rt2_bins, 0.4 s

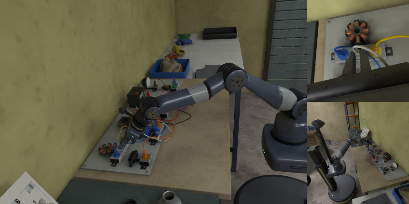R 776 316 50, 63 11 -77, 17 -99 0, 12. Base. Camera 372 1089 684, 26 -85 -46, -96 -24 -11

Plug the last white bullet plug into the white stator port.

0 128 128 129 128 129 128 203 128 128 128
